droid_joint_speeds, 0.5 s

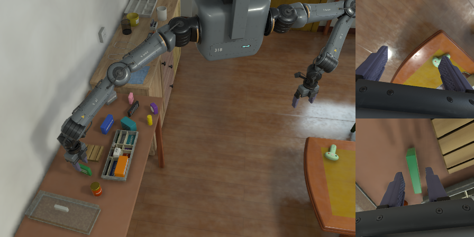R joints 71 65 -116 26 -60 33 9, 347 -781 738, 0 1 -100, -81 59 0, 40. L joints 63 97 -106 137 -56 -27 129, 187 398 746, 0 0 -100, -14 99 0, 94. Torso joints 580. Base. Camera 1256 -470 1974, -66 11 -74, 19 98 -2

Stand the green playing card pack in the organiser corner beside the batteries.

[-0.07, -0.02, 0.03, 0.00, 0.06, -0.02, 0.04, 0.89, 0.00, 0.00, 0.00, 0.00, 0.00, 0.00, 0.00, 0.00, 0.000, 0.000, 0.000, 0.000]
